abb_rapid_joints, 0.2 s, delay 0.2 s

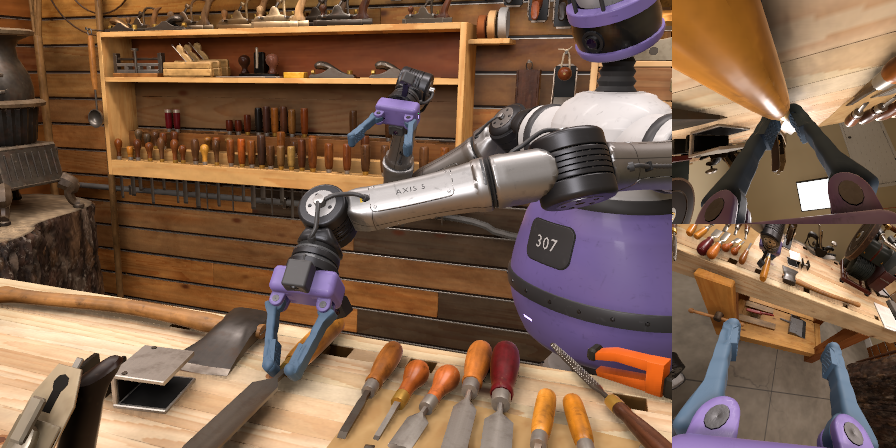R joints 39 44 3 141 -104 93 11, 410 -217 228, 67 55 -51, 68 -72 11, 100. L joints 94 5 -117 40 67 -72 -89, 758 228 26, 48 50 -72, -72 69 0, 11. Torso joints 176. Camera 970 898 373, -38 -90 -24, -92 39 0
T_ROB_R: MoveAbsJ [38.7,44.4,2.5,141.3,-104.3,92.9,11.4], vmax, fine, tool0;
T_ROB_R: g_MoveTo 100.0;
T_ROB_L: MoveAbsJ [93.8,4.9,-117.0,40.3,67.3,-71.6,-88.9], vmax, fine, tool0;
T_ROB_L: g_MoveTo 11.2;
Set_torso [175.8];

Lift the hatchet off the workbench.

T_ROB_R: MoveAbsJ [40.5,44.1,2.2,140.8,-103.8,94.0,11.9], vmax, fine, tool0;
T_ROB_L: MoveAbsJ [99.3,14.9,-119.3,58.3,67.3,-72.2,-83.5], vmax, fine, tool0;
T_ROB_L: g_MoveTo 0.0;
Set_torso [167.9];
